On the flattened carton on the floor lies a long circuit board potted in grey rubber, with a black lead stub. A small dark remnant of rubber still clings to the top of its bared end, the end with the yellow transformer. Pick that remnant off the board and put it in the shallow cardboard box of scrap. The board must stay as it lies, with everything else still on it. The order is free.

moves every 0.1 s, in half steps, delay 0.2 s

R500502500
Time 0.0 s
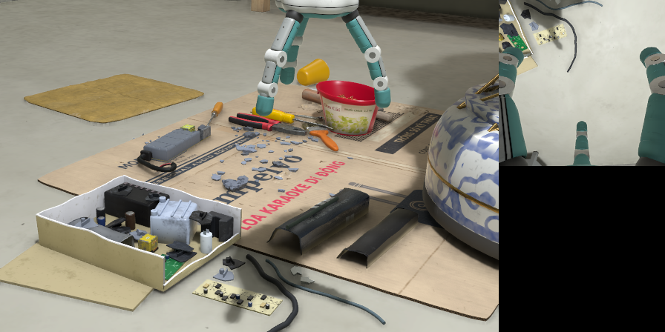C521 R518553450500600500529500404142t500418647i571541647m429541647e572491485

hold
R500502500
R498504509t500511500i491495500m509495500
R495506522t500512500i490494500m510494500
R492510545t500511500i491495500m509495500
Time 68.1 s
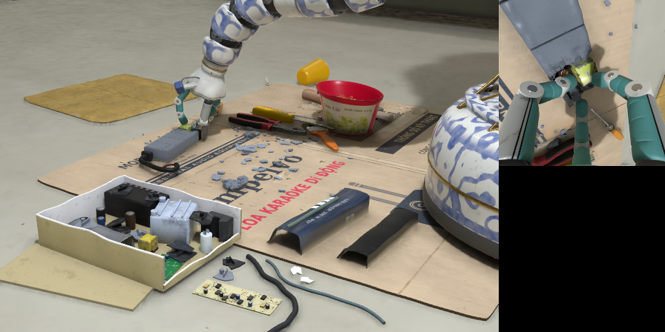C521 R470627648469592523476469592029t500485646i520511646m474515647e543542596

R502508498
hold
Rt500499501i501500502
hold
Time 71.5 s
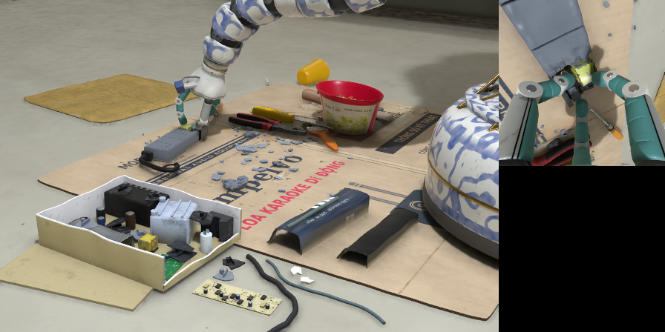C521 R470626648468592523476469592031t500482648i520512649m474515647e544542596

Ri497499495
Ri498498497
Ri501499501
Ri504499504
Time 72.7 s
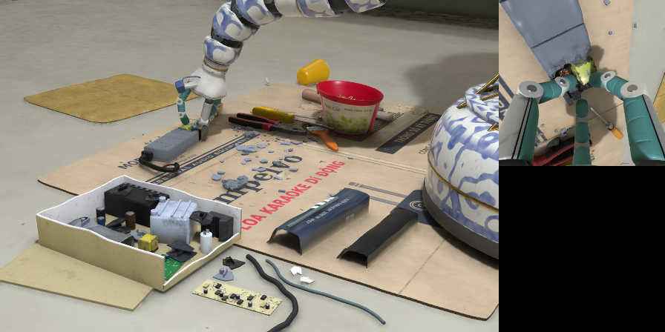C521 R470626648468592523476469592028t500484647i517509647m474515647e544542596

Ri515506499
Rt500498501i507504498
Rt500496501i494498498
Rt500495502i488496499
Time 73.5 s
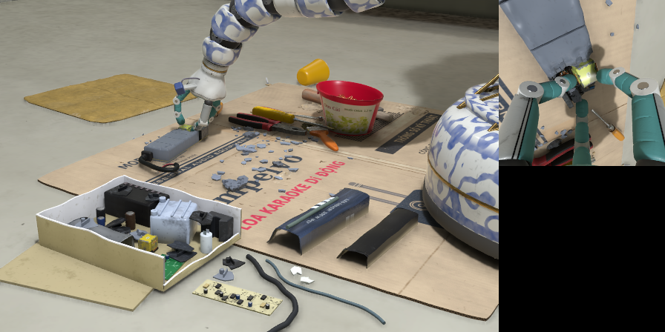C521 R470627648469592523476469592036t500481648i525514647m474515647e543542596

Rt500518498i486493496m510494502
Rt500521494i483491493m510494501
Rt500526489i480489491m511491500
Rt500527484i479486490m512489498
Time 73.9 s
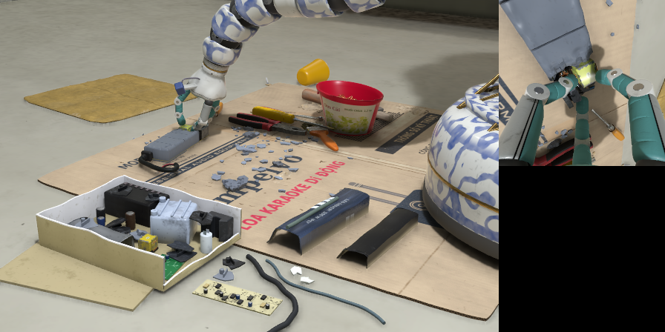C521 R470627648469592522476469592029t500487650i524515649m477515650e544542596

Rt500524483i480484490
Rt500516487
Rt500511489m510486497
Rt500510489
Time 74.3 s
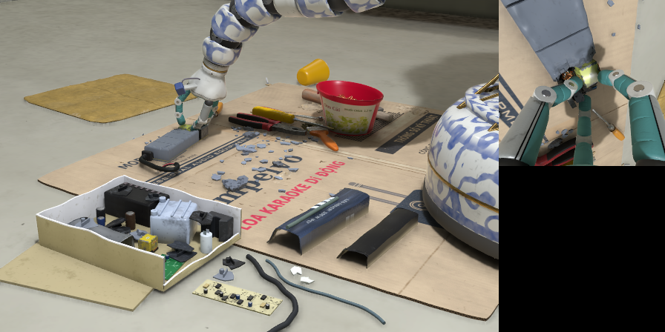C521 R470627648469593523475469592028t500493649i525517650m479518653e543542596

Rt500512487i478485490
Rt500514487m510489496
Rt500517489i478487490m511489496
Rt500517494
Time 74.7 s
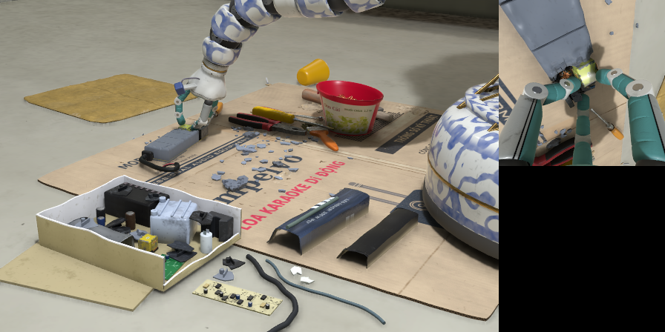C521 R470627649469592523476469592027t500490645i524514649m478515653e543542596

Rt500517497
Rt500517496m510488496
Rt500517496i479484489
Rt500510499i479482489m509484496
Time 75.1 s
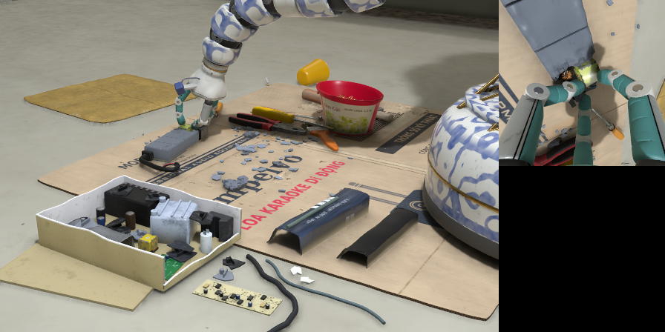C521 R470627648470593523475469592025t500496643i525517650m479518653e543542596

R499508504t500502502
hold
Rt500490499i494494496
Rt500482502i494495496
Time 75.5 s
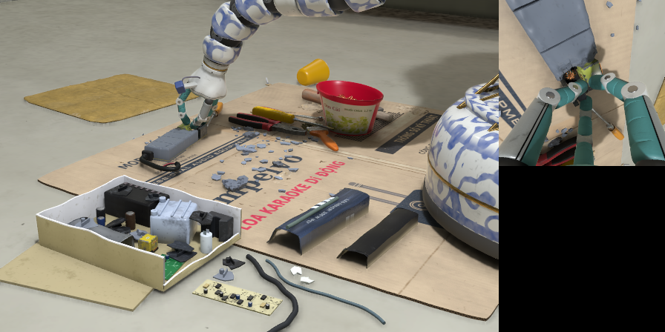C521 R470626648469592522475470592013t500499647i510506644m477521654e544542595

Rt500482502
Rt500483500i494500498m511488496
Rt500496496i498502501
Rt500505496i501503502m511492496
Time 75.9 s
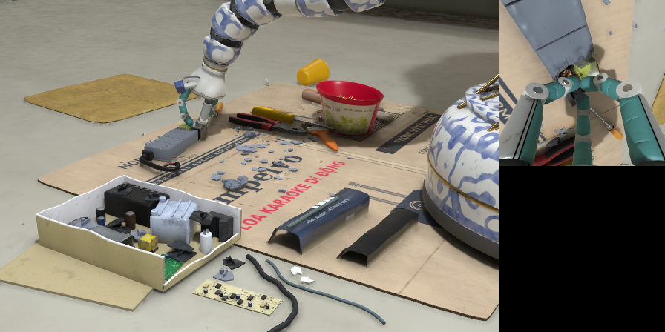C521 R470626649469592523476469592015t500486647i507501640m478514653e543542596

R501510494t500513499i503503503
Rm510493497
hold
Rt500505498i503500502m510490496
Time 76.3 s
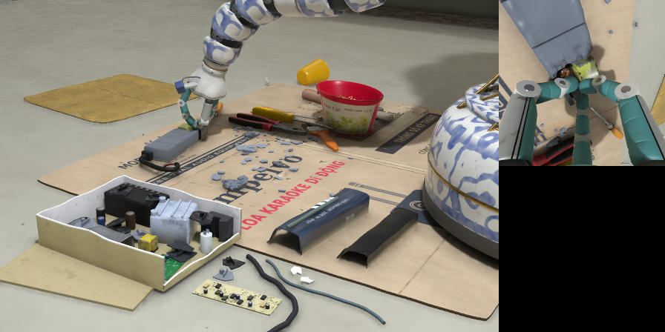C521 R470626649469592523476469592012t500490644i506502641m479514653e544542596

Rt500503499i504499503
Rm511489496
Rt499502499i505500503
Rt499502499i506501504
Rt499502499i507501504m512490495
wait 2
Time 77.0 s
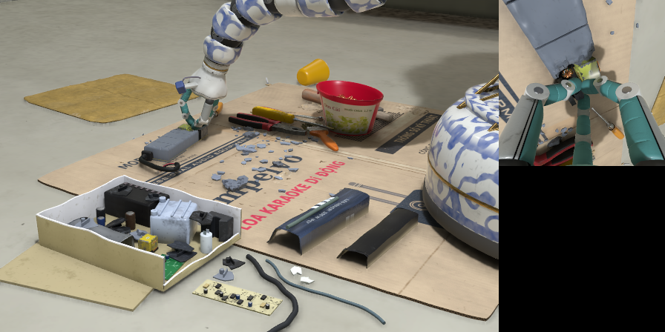C521 R471626648469592523476469592012t500492645i507504641m479516654e544542596

hold
hold
hold
hold
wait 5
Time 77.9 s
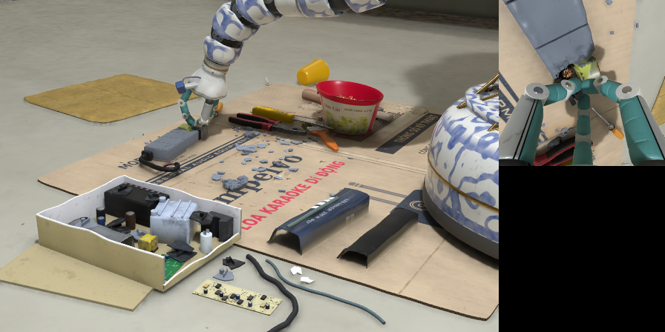C521 R471626648469592523476469592012t500492645i507504641m479516653e544542596

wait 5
Rt500500499i501500501m507494497
Rt500491501i499500503m490504498
Rt500487501i499499504m488503498
Rt500484502i497498503m488503498
Rt500497501i500498504m496501499
Rt500505500i503499504m504499500
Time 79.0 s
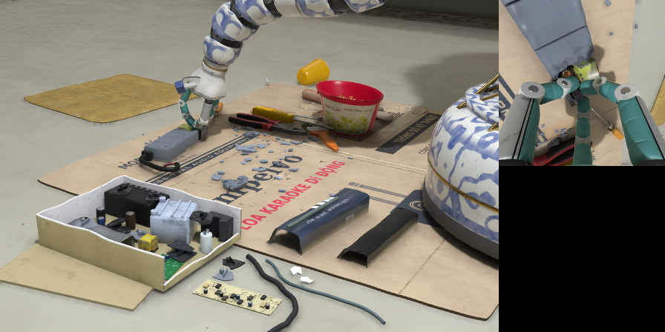C521 R470626648469592523476469592019t500485646i504503641m473517652e544542596

Rt500511499i507500504m507498500
Rt500507499i510501504
Ri513502503
Ri515502503
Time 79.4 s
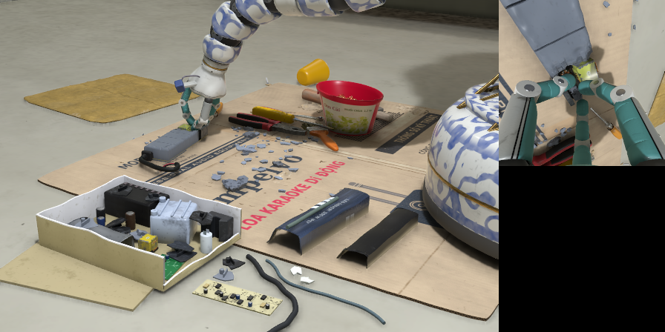C521 R470626648469592523476469592018t500486646i503503643m473517651e544542595

Ri516502503
Rt500499500i516502505
Rt500498501i511501506
Rt500497501i502499504
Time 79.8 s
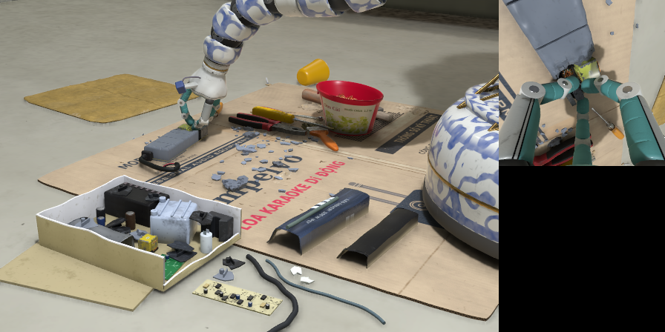C521 R470626648469592523476469592019t500488645i509504642m474517651e544542596

Rt500496502i492497502
R498508500i487498500
R500504500t500500501i486500499
R502498500t500502499i483500496m502500500
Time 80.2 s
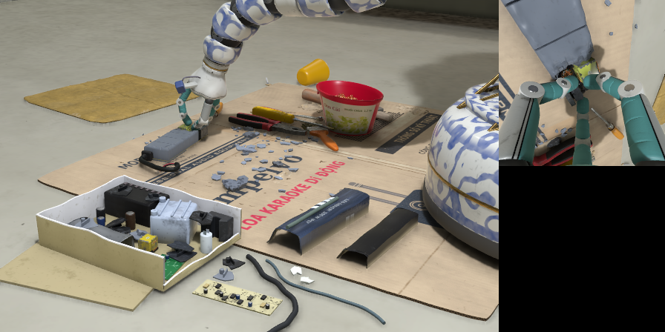C521 R470626648468592523476469592022t500485646i511503644m474517651e544542595

R504490501i481500493m504499501
R502482502i484498490m505498501
R498474502i499498495m505497500
R498478502i510499502m500499499
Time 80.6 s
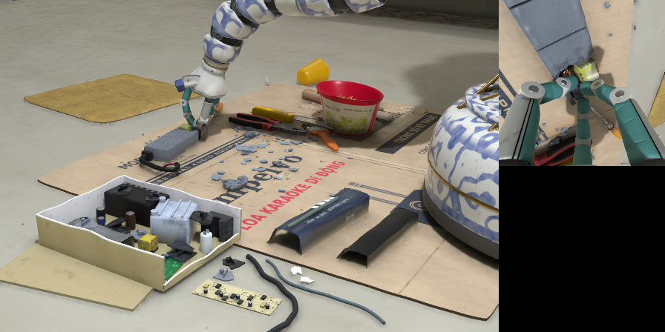C521 R470625648469592522475470592017t500486646i498505643m475518652e544542595

R500488500t500499500i513501506m495501497
Ri510501507m491502498
Rt500498501m493502497
Rm497501497
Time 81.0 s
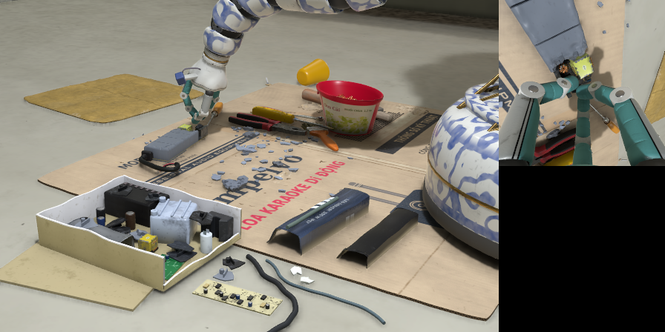C521 R470621648469592523476469592015t500486646i502503642m476516650e544541593

Rm499500497
hold
hold
hold
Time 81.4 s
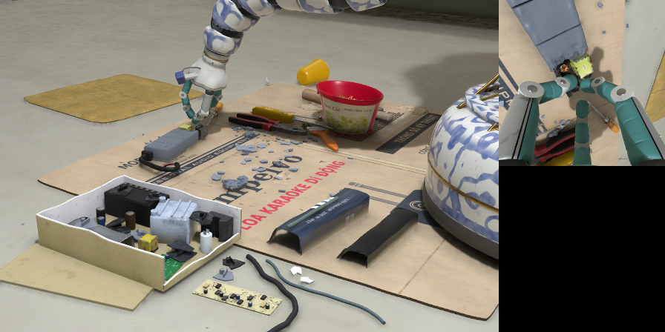C521 R470621648469592523476469592021t500485647i505503645m471517647e544541593

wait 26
Rt500491500i508504502m506496500
Rt500489500i510506500m509494500
Ri514508503
Ri524514507
Ri524514506
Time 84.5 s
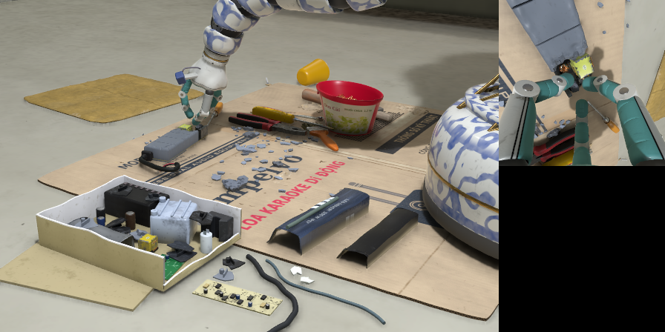C521 R470621648469592523476469592026t500478647i510506646m475514647e544541593

Ri524514504m501500500
Ri525514500
Ri525514498
Ri525514495
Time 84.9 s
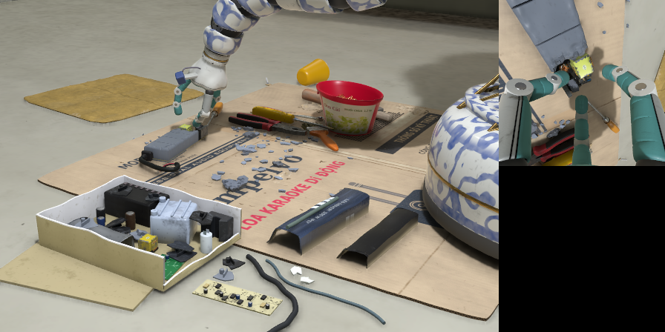C521 R470621648469592523476469592044t500474647i535521652m480511647e544541593

Ri524514492
Ri524514489
Ri523513487
Ri522513485
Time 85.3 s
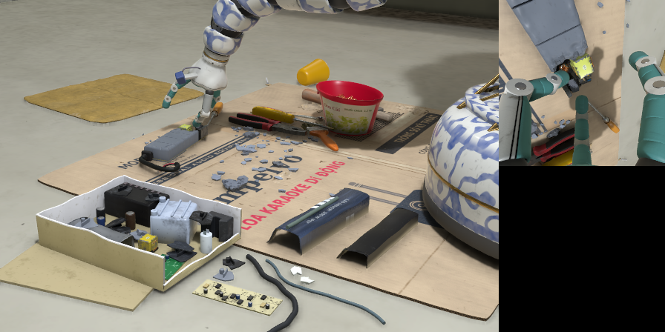C521 R470621648469592523476469592067t500474647i565537649m480512647e544541593

Ri519511485
hold
hold
hold
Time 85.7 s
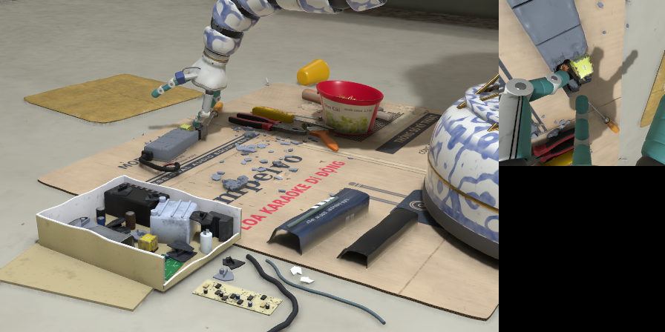C521 R470621648469592523476469592088t500474647i592553633m480512647e544541593

hold
hold
hold
hold
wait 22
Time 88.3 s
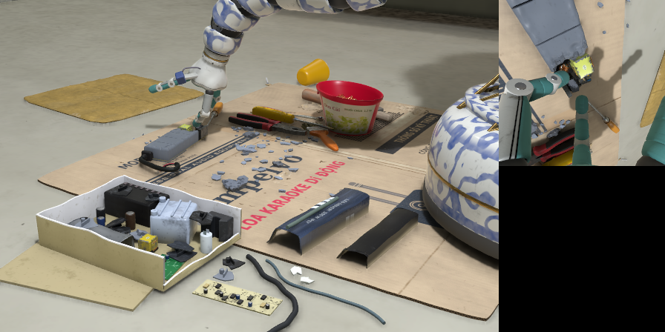C521 R470621648469592523476469592092t500474647i598556627m480512647e544541593

hold
hold
hold
hold
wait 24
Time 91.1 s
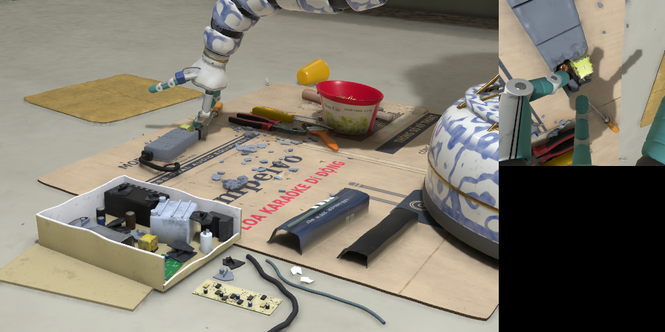C521 R470621648469592523476469592092t500474647i598556627m480512647e544541593

hold
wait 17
Ri496498504m498501500
R500502502497502495500i463479519
R503502503493502485500m498501500
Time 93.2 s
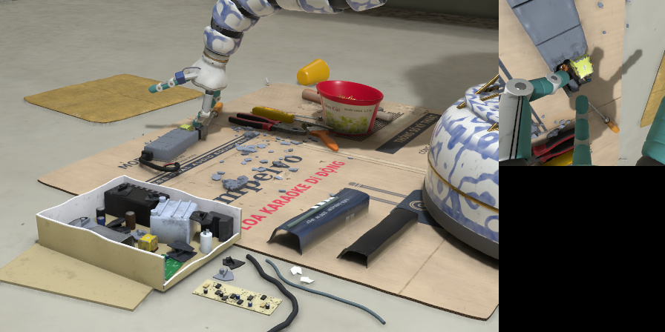C521 R470621648469592523476469592092t500474647i598556627m480512647e544541593

R505502505488502476500i471483512
R508500506487502468500i484491503
R510502506483504463500i487493501
R508498508483504461500i489493500
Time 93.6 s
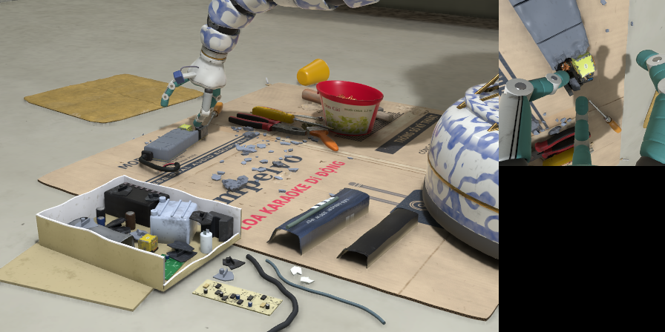C521 R471621648477595519474475593067t500474647i562536646m478513647e539537598

R508500506484504465500i490494500
R508500506488500472500i490494500
R507502505491484479500i489494500
R503500503495464487500i489494500
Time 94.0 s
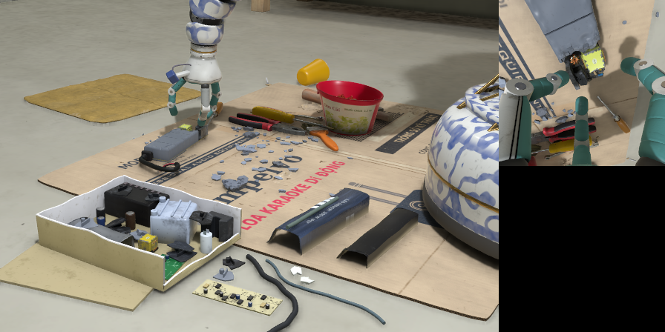C521 R473621649495599512472487595057t500474647i550529646m478513647e530532607

R501500504496438491500i490494500
R500502500496414491500i490494500e496488509
R500504500496394491500i490494500
R500504500495382489500i490494500
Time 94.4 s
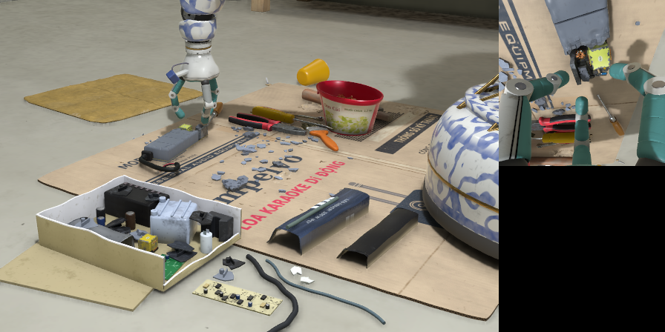C521 R474621649503600509456493590048t500474647i538522647m478513647e526529613

R498502500495374489500i490494500
R500502500495372489500t500507498i494497498m507496497
R500502500495370489500t500501500i496498500m499500500
R500504500495370489500t500499500i498499500
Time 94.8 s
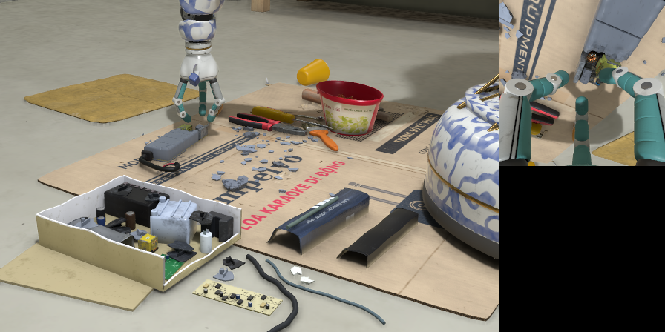C521 R474621649503600508408500539038t500474647i526515647m478513647e525527614

R500504500495370489500e500488508
R500504500495370489500
R500502498493370489500m500501500
R500502500493370489500
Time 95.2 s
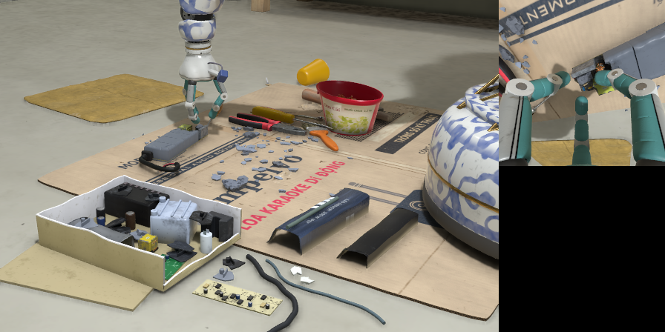C521 R474621650503600508406506467036t500474646i523513646m478512647e525526615

R500500500495368489500
R500502500495366489500e502472526
R500502498495372489500
R500504502496384491500
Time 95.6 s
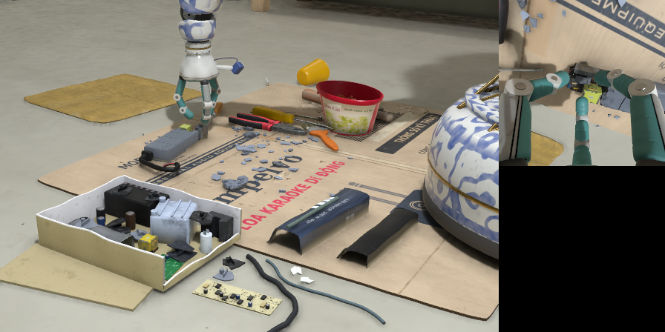C521 R474621650503600508445509417036t500474646i523513646m478513647e525524616

R498502500496404493500e501468543
R499500504497426495500
R498502500497452497500
R500502500498474498500
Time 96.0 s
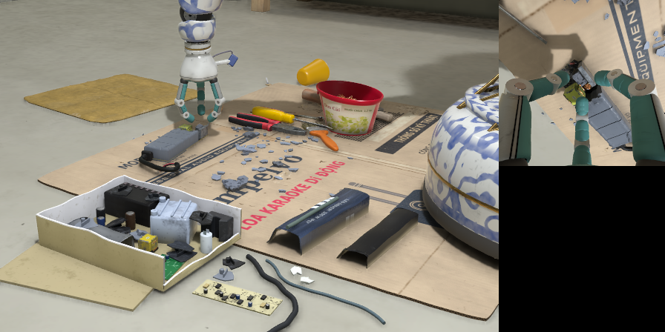C521 R474621649504600509515508401036t500474646i523513646m478513646e525517624

hold
hold
hold
hold
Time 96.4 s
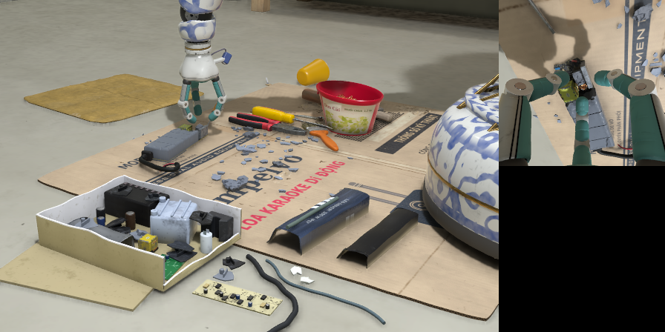C521 R474621649503600508530507405036t500474646i523513646m478513646e525515627

hold
hold
hold
hold
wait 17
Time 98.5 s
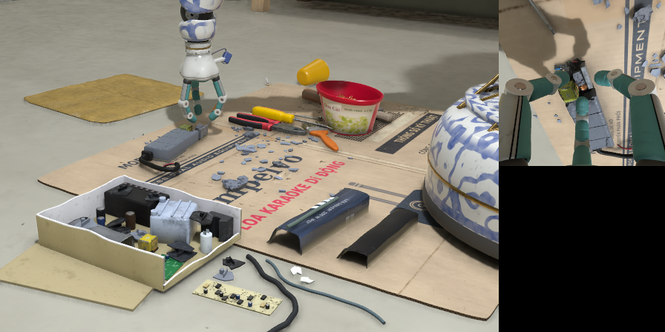C521 R474621649503600508530507405036t500474646i523513646m478513646e525515628

hold
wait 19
R500506500
R500510500500504500500
R500514500
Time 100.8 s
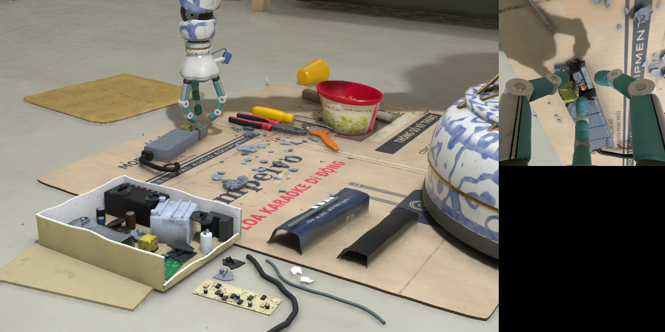C521 R474621649503600508530507405036t500474646i523513646m478513646e525515628

R500516500502506500500
R500516500502506500500
R500516500502506500500
R500518500
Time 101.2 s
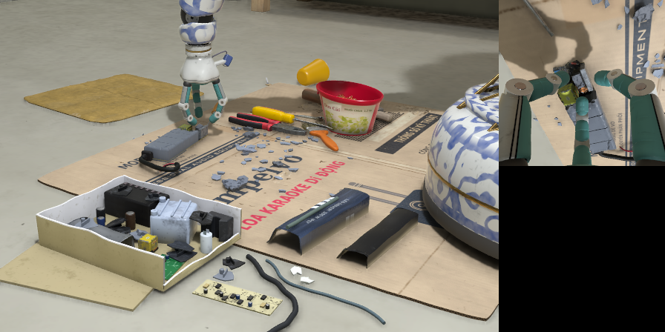C521 R474623649504600508527507404036t500474646i523513646m478513646e524517627

R500518500500504500500
R500518500500502500500
R500516498
R500516500
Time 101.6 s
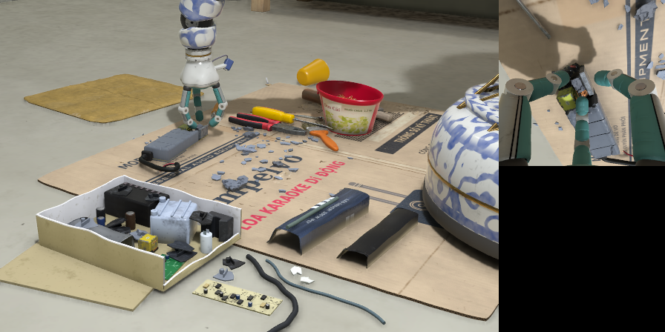C521 R474625649504600509525507404036t500474646i523513646m478513646e524518626

R500516500
R500516500
Rm499499500
R498510498m498499500
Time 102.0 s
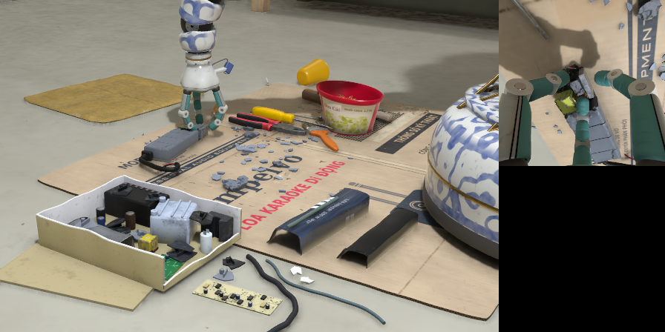C521 R474627649504600509525507403036t500474646i523513646m479514646e523519627

R500504500m497498501
R500502500m496498501
Rm495498501
Rm496498501
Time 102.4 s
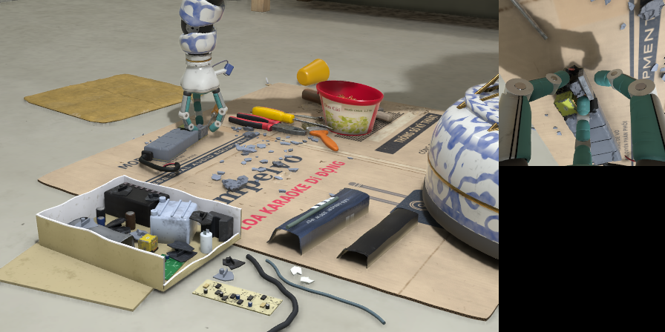C521 R475628649504600509525507404035t500474646i523513646m480514646e523519627

Rm496498501
Rm496499501
Rm496499501
hold
